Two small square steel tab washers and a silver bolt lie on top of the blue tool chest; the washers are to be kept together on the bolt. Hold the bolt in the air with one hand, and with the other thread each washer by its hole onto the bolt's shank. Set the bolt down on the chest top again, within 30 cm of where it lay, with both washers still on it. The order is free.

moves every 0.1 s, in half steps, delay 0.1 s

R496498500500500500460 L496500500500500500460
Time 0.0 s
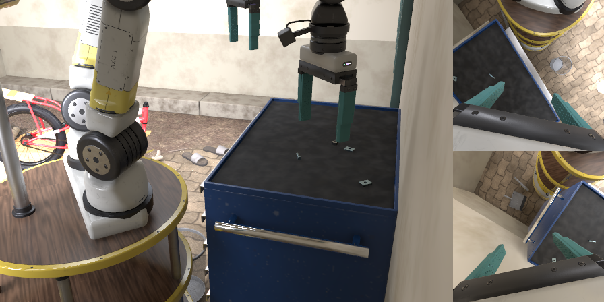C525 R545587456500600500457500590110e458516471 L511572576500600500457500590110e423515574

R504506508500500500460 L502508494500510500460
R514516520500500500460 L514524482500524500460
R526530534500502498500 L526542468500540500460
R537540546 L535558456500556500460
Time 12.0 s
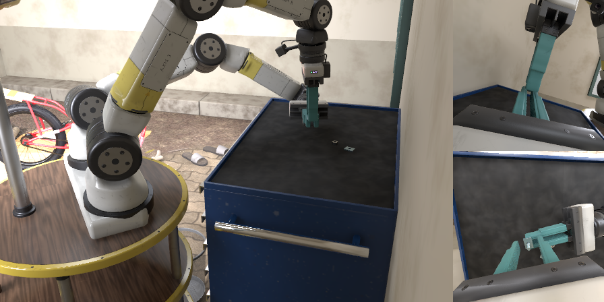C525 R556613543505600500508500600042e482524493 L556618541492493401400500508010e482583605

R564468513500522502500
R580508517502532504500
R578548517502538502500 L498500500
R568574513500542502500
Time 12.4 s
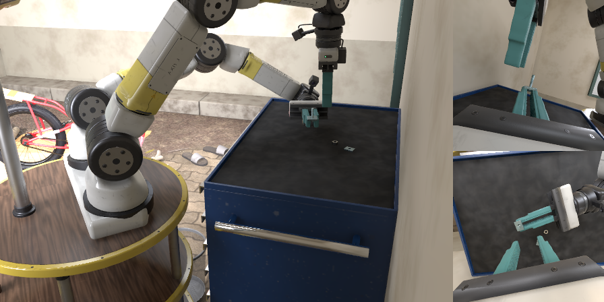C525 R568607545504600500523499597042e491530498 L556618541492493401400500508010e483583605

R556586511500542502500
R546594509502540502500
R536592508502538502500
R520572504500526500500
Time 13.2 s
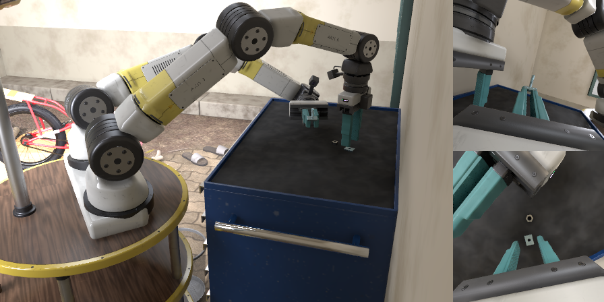C525 R585637548499600500564501577042e508549508 L556618541492493401400500508010e482583605

hold
R500516502
R500530502
R500528500
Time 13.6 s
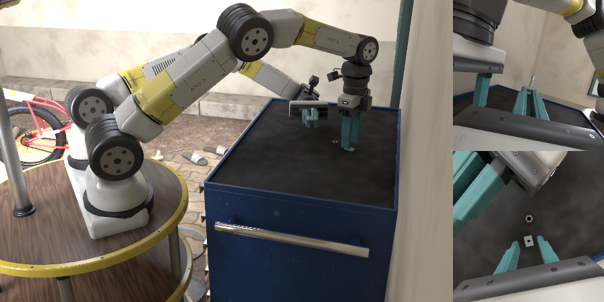C525 R585640549500600500563501577042e508550508 L556618541492493401400500508010e483583605

R498516500
hold
R498502500
hold
hold
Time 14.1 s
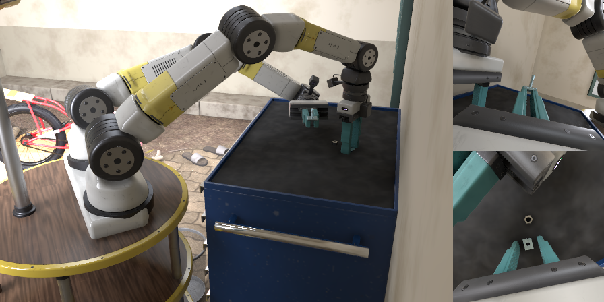C525 R585643549500600500563500577042e509551509 L556618541492493401400500508010e483583605

R498500498500502500460
R498500498500502500460
R498500498500500500460
hold
R498500500500500500460
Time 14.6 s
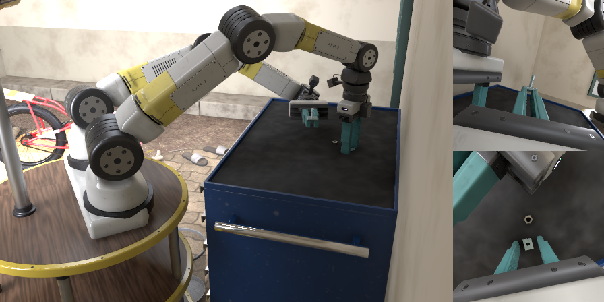C525 R585643549500600500564500577030e509551509 L556618541492493401400500508010e483583605

R496500500
hold
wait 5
R496474498500496500500e502500494
R492444498500488500500e494490490
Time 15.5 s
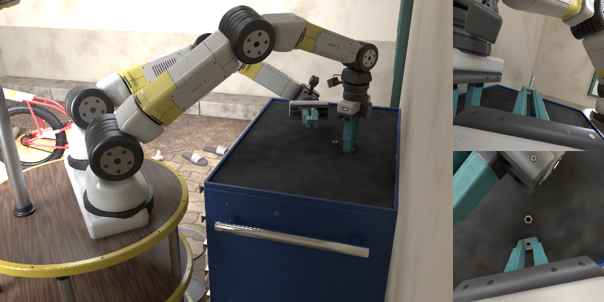C525 R585642549500600500563500577018e509551509 L556618541492493401400500508010e483583605

R480416496500476498500
R468404494500466500500
R456398493500460500500
R446404491500460500500
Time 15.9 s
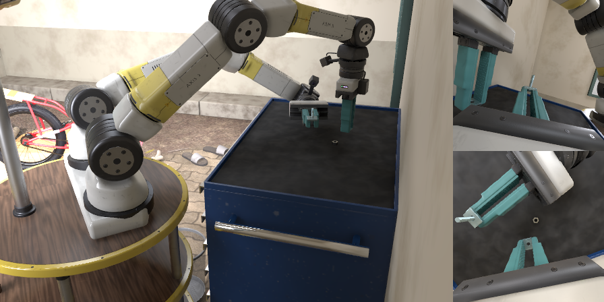C525 R580624548501600500546499589018e504544505 L556618541492493401400500508010e483583605

R436410489500460502500
R430420485498460502500
R420448483498466500500
R416476483500474500500
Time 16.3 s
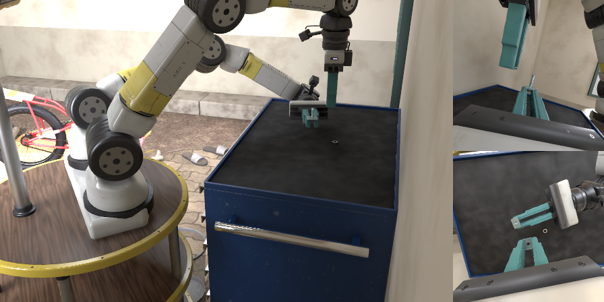C525 R567606545501600500517500598018e493532499 L556618541492493401400500508010e483583605

R440500489500484502500
R470514494
R488514500
hold
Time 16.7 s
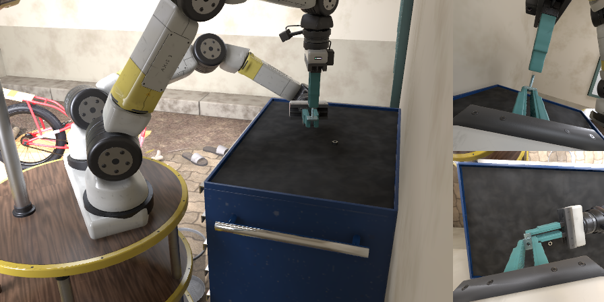C525 R556606543500600500508500600018e483525494 L556618541492493401400500508010e483583605

hold
R498498498
hold
R498502500
R500506500
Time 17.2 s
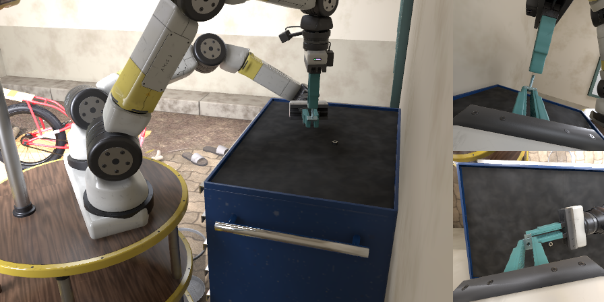C525 R556607543500600500508500600018e483525494 L556618541492493401400500508010e483583605

R500508500
R498510500
R498510500
R498508500
